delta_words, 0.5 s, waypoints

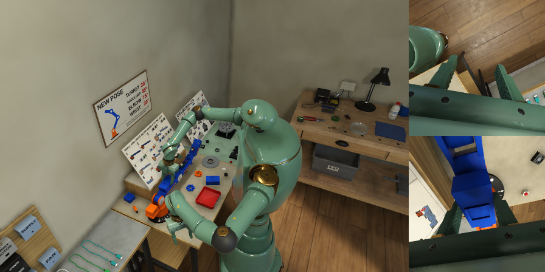R -224 1190 1098, -11 97 -21, 89 -1 -46, 49. L -105 1123 684, 12 96 -24, -91 1 -41, 63. Base. Camera 1354, -1 62 79, 100 1 0

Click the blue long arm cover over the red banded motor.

R down 4 away 1 tipaway 1 tipright 1 close 10 L left 2 down 1 tipaway 0 B500500500
